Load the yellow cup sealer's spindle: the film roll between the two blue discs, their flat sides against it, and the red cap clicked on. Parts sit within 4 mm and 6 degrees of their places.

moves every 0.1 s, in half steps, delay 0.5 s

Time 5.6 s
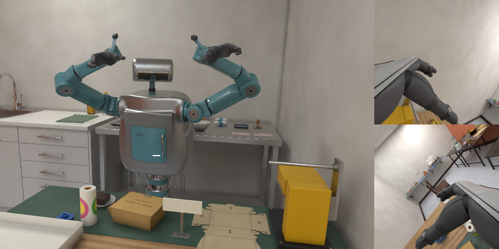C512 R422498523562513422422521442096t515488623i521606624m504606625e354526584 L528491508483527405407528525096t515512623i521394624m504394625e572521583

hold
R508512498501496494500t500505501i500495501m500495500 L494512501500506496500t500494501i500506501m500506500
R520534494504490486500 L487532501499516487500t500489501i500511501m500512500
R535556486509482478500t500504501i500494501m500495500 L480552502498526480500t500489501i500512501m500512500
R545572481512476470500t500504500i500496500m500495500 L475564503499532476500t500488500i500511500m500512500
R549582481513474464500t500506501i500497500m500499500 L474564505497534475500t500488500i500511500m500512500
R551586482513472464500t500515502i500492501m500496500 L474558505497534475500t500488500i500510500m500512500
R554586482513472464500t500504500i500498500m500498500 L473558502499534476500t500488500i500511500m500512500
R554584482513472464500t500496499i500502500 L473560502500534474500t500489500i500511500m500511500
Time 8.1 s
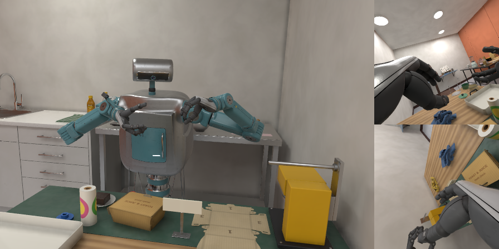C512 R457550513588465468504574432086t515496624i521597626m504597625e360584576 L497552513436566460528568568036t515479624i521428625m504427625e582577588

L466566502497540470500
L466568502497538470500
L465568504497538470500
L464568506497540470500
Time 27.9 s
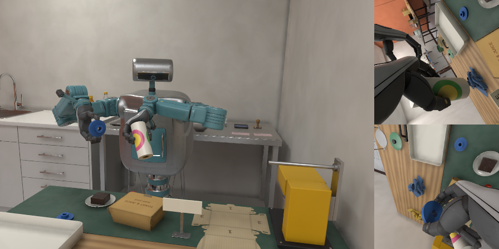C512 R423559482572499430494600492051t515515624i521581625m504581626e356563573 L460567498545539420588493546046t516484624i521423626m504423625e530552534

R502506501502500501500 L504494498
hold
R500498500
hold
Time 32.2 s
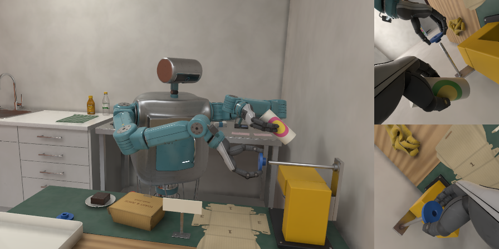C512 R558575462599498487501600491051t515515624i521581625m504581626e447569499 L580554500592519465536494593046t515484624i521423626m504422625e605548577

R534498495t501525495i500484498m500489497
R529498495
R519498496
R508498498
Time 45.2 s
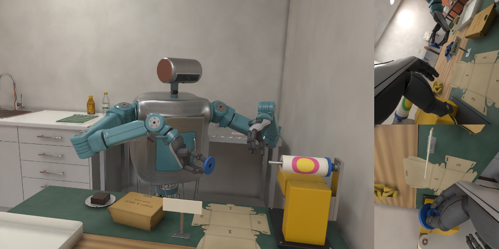C512 R517580468584504446513595528018t515530624i522562625m504563626e407575499 L570582515507590458563529572069t515496624i521411626m504411625e607588603

R572490486475474506500
R554496489485486505500
R533498492493494503500
R514500497t501520493i499489496
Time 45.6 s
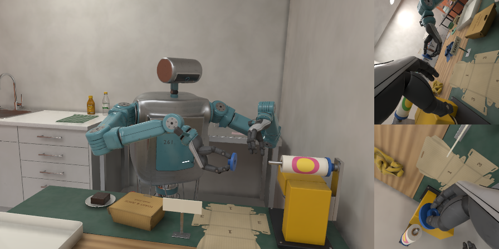C512 R536577465595500469502600505017t515531624i522562625m504563626e423570496 L570582515507591458563529572069t515496624i521411626m504411625e607588603

R503500499t500516495i499492497m501492496
hold
Rm501492497
hold
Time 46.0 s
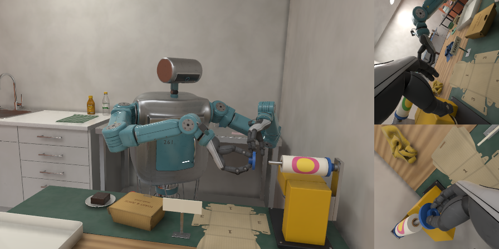C512 R550575463599501485498599489017t516531624i522562625m504563626e437567496 L570582515507591458563529572069t515496624i521411626m504411625e607588603

hold
R498502499
hold
hold
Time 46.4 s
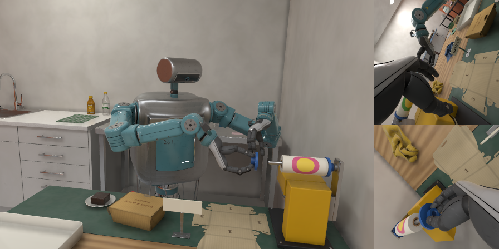C512 R551575463599501485498599489018t515530624i521563625m504563625e439566497 L570582515507590458563529572069t515496624i521411626m504411625e607588603

hold
R513500499500498500500
R524500496500496500500
R531498496500494500500
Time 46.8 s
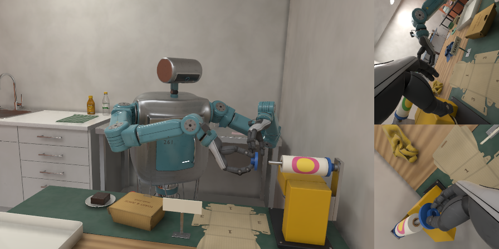C512 R551575463599501485498599489018t515530624i521563625m504564626e439567497 L570582515507590458563529572069t515496624i521411626m504411625e607588603

R531498496
R528498496500498500500
R521500497
R517500496
R518500497
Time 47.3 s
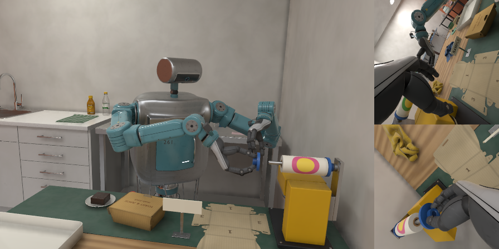C512 R553575463599501486498599489018t515530624i521563625m504564626e442566497 L570582515507590458563529572069t515496624i521411626m504411625e607588603

R523500498
R528500496
R534500495
R536500494
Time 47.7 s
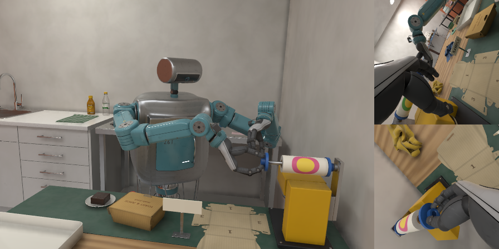C512 R559575462599501489498599489018t515530624i521563625m504564626e448565499 L570582515507590458563529572069t515496624i521411626m504411625e607588603

R529500495
R519500496
R508498498
hold
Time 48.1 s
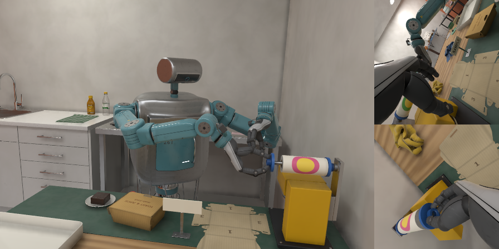C512 R564575461599501489498599489018t515530624i521563625m504564626e454564501 L570582515507590458563529572069t515496624i521411626m504411625e607588603

Rt502516495m500491496
hold
hold
Rt502517494i499490497m501491496
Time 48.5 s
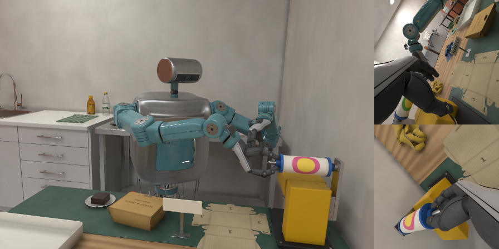C512 R570575460599501489498599489018t515530624i521563625m504564626e462562504 L570582515507590458563529572069t515496624i521411626m504411625e607588603

R503500499t501509498i499495499m500495499e500490500
Rt499500500i501500500m500500501e501486498
Rt500499500i500501500m500501500
Rt500499500i500501500m500502500
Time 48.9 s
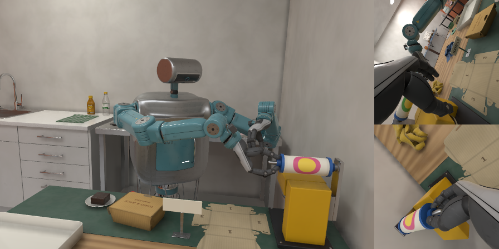C512 R571575460599501488498599489018t515531624i521563625m504563625e462562504 L570582515507590458563529572069t515496624i521411626m504411625e607588603

Rt500498500i500502500m500502500e500490500
Rt500497500i500503500m500503500
R489500503t500490500i500510500m500510499
R468500506t500485500i500515500m501512499
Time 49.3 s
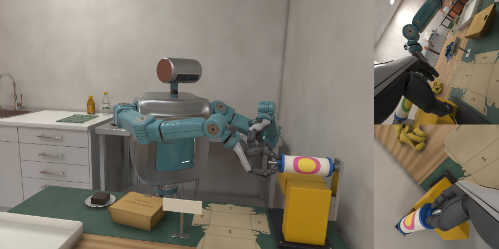C512 R571575460599501488498599489019t516530624i521564625m504564626e462561504 L570582515507590458563529572069t515496624i521411626m504411625e607588603

R445500508501500503500t500489500i500510500
R432500512t500496500i500503500m500504500
R423502518504506509500
R411504529508512521500
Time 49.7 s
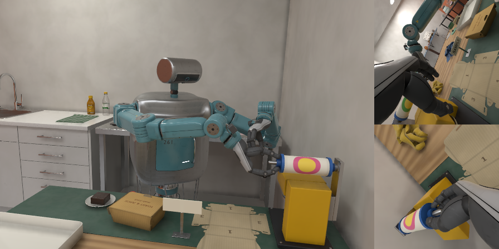C512 R571575460599501488498599489023t515528624i522566625m504566626e462559504 L570582515507590458563529572069t515496624i521411626m504411625e607588603

R406504541510518530500m500499500e427454488
R407508548511520535500
R409510552511520535500
R411512555511520535500
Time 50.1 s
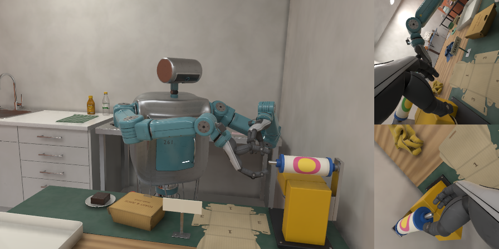C512 R560575462599502488497599489048t515515624i522579625m504578625e449560498 L570582515507590458563529572069t515496624i521411626m504411625e607588603

R413514556513520536500
R415514558513520536500
R416516559513520536500
R418516560514520535500
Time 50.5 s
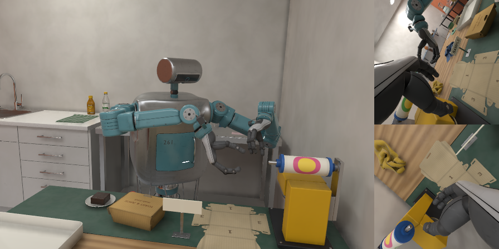C512 R541577469595521477477597496047t515516624i521578625m504577625e433552495 L570582515507590458563529572069t515496624i521411626m504411625e607588603

R420518561512520533500e490468508
R420518561511520535500e492464509
R417518561513520536500e493472507
R420520561513520536500e497480505
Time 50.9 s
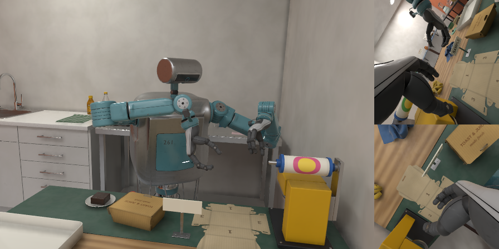C512 R521581481582546466454588509046t515516624i521578625m504577625e425545496 L570582515507590458563529572069t515496624i521411626m504411625e607588603

R421522559513520536500
R421524559513522536500
R422526560513522536500
R424528558513520536500
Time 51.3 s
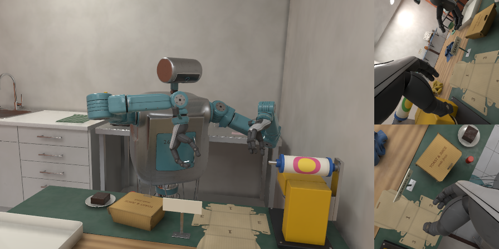C512 R503585493563567460437574524046t515516624i521578625m504577625e422539497 L570582515507590458563529572069t515496624i521411626m504411625e607588603

R424530558513520536500e502490501
R423534556512520533500e501482506 Le500498500
R424540554512522533500e503498499
R427548549513522536500e505522492
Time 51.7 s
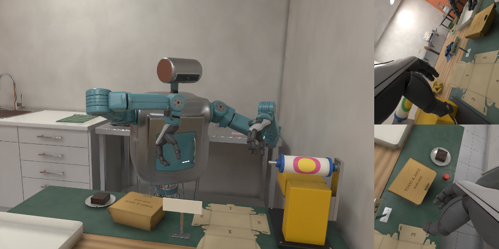C512 R484590506537583458426553540046t515516624i521578625m504577625e421536498 L570582515507590458563529572069t515496624i521411626m504411625e607588603

R433556539512520533500
R443564531511518531500
R461562518509514524500
R479552503505508515500
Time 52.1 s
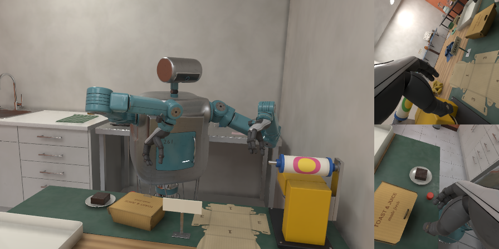C512 R466597518509592462422530555046t515516624i521578625m504577625e421534499 L570582515507590458563529572069t515496624i521411626m504411625e607587603

R491532499503504507500
R497514501
hold
R501500498
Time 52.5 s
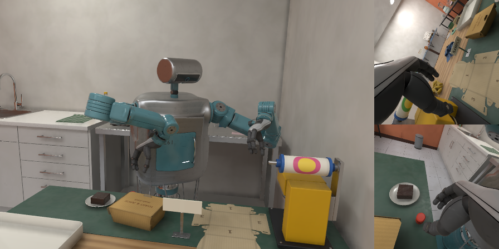C512 R450609527481593470427507568046t515516624i521578625m504577625e422542497 L570582515507590458563529572069t515496624i521411626m504411625e607588603

hold
R499510497
R497530493
R494548491501500498500
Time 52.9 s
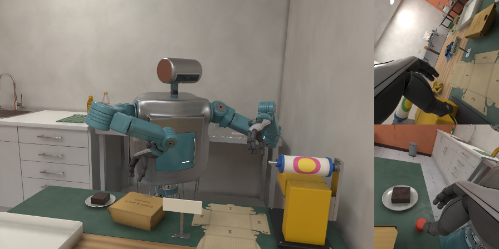C512 R447617528473593473429500571046t515516624i521578625m504577625e423548496 L570582515507590458563529572069t515496624i521411626m504411625e607588603

R492556490
R492554490
R494546491498500499500
R494536494
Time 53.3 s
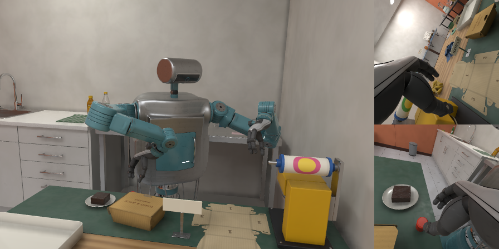C512 R447619527473593473429500571046t515516624i521578625m504577625e423548496 L570582515507590458563529572069t515496624i521411626m504411625e607588603

R496528495
R497520498
hold
hold
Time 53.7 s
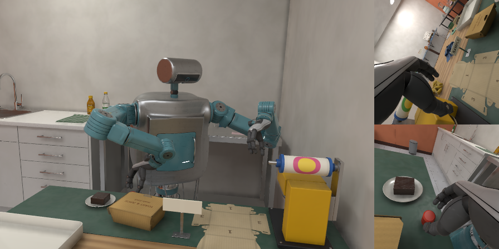C512 R445630525474593474430500571046t515516624i521578625m504577625e422555495 L570582515507591458563529572069t515496624i521411626m504411625e607588603

hold
hold
hold
R502500501
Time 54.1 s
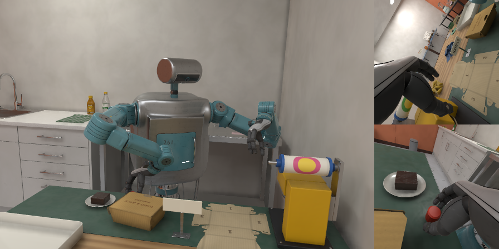C512 R445636524474593473430500571046t515516624i521578625m504577625e422559495 L570582515507590458563529572069t515496624i521411626m504411625e607588603

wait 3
Rt500505500i500495500m500495500
Rt500511500i500489500m500489500
Rt500512500i500489500m500489500
Rt500511500i500489500m500488500
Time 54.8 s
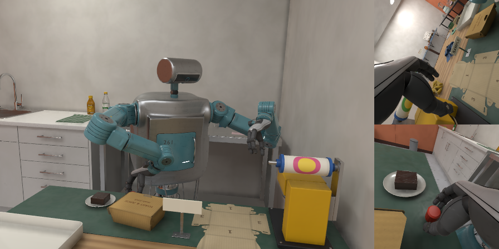C512 R445635525474593473430501571046t515516624i521578625m504577625e422559495 L570582515507590458563529572069t515496624i521411626m504411625e607588603

Rt500504500i500491500
Rt501509497i499495498m500498498
Rt502521493i499491496m500497497
Rt503530489i499486494m500494496
R500486500t502527491
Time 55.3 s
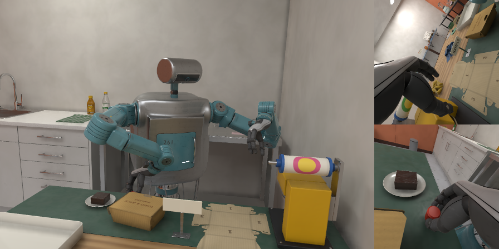C512 R445635525474593473430501571027t515525625i522568625m504567625e422559495 L570582515507590458563529572069t515496624i521411626m504411625e607588603

R500464500t502526491i499482494m501489496e493472500
R509440494498500492500e482450503
R521422485494498480500
R538418474491494473500
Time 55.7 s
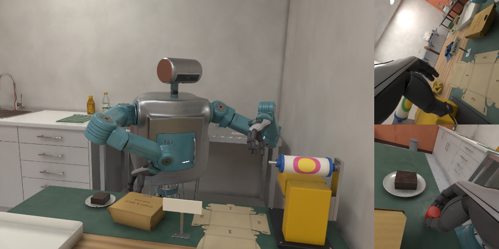C512 R445635525474593473430501571024t516527624i521566625m504566625e422559495 L570582515507590458563529572069t515496624i521411626m504411625e607588603

R554426463489494469500
R565436456490494468500
R570444452488494467500
R574450449488494467500
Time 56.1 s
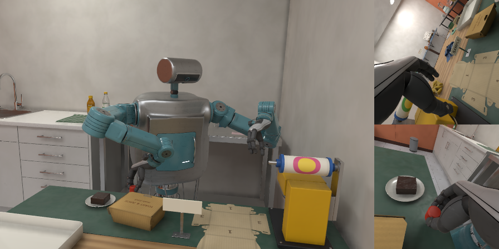C512 R446626523478594472429505571024t515527624i522566625m504566625e420554495 L570582515507590458563529572069t515496624i521411626m504411625e607588603

R577454449488494467500
R578456447488494467500e504480505
R578460447488494467500e505486503
R579462448488494467500e506490501
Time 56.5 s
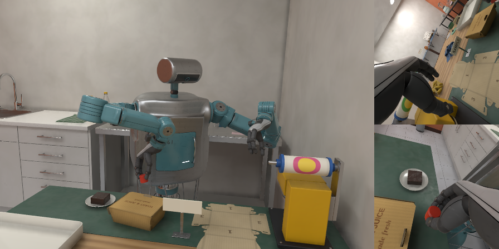C512 R459611515502593465430527566024t515527624i522566625m504566625e415542497 L570582515507590458563529572069t515496624i521411626m504411625e607588603

R579464448488494467500
R581464447488494467500
R581466447489494465500
R582468448487494464500
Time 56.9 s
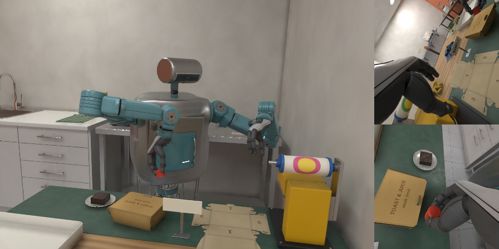C512 R477600504526587457437549560024t515527624i522566625m504566625e415538498 L570582515507590458563529572069t515496624i521411626m504411625e607588603

R582470448486494465500
R584472449488494467500
R584472449489494465500
R586474450489494465500e526516495
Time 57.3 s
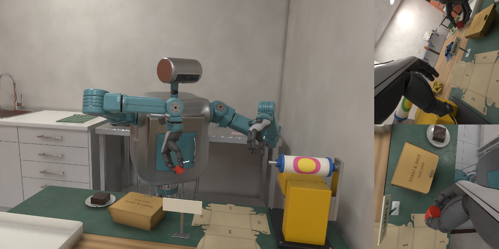C512 R495592492548574452449567553024t515527624i522566625m504566625e418537498 L570582515507590458563529572069t515496624i521411626m504411625e607588603

R587476451488494467500e533514497
R589478452486494465500
R592480454487494464500
R592484458488494467500
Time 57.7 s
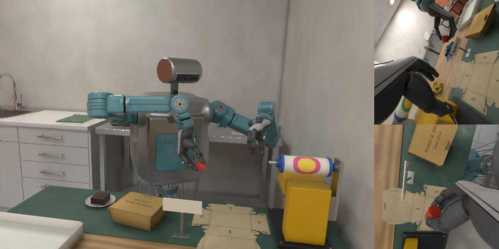C512 R514585481566555449466583545024t515527624i522566625m504566625e423539497 L570582515507590458563529572069t515496624i521411626m504411625e607588603

R589490466490496470500
R577494475491496476500
R558500487495498485500
R535502493
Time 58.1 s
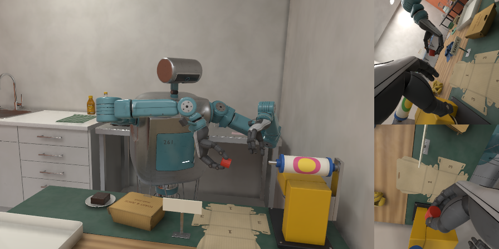C512 R534578470580532449486592536024t515527624i522566625m504566625e430543497 L570582515507590458563529572069t515496624i521411626m504411625e607588603

R515502498499500497500
hold
hold
hold
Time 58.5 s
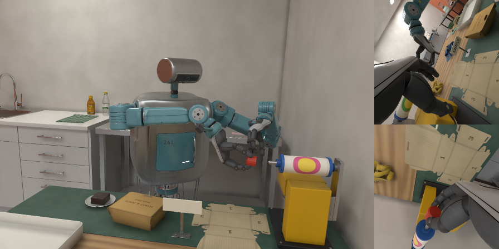C512 R551575463586512450503595529024t515527624i522566625m504566625e441549497 L570582515507591458563529572069t515496624i521411626m504411625e607588603

hold
R504502500500496500500
R512502500500490500500
R514502500501490498500
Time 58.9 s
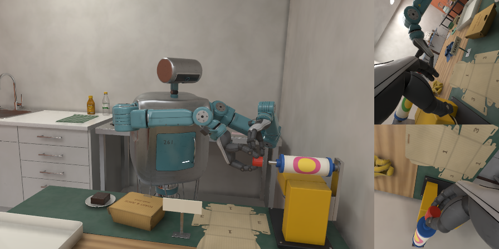C512 R555575463586511450505595529024t515527624i522566625m504566625e445550498 L570582515507590458563529572069t515496624i521411626m504411625e607588603

R515502498501492498500
R515500498
R517500499
R517500499
R518500497
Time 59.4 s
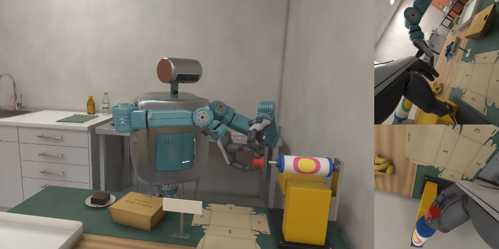C512 R556575463588511453504595529024t515527624i522566625m504566625e446551498 L570582515507590458563529572069t515496624i521411626m504411625e607588603

R521500497
R524502496
R523502498
R518502497
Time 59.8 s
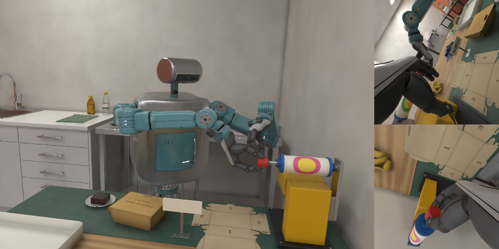C512 R559576463589510456504595530024t515527624i522566625m504566625e450552499 L570582515507590458563529572069t515496624i521411626m504411625e607588603

R515502498
R520500498
R525500497
R527500498
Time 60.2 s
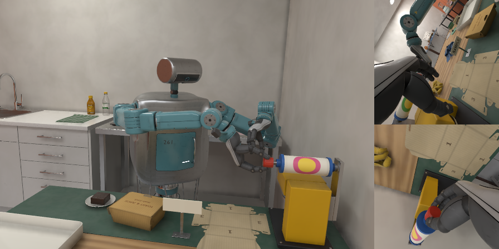C512 R564576462589510456504595530023t515527624i522565625m504566625e455553501 L570582515507590458563529572069t515496624i521411626m504411625e607588603

R525502497
hold
hold
hold
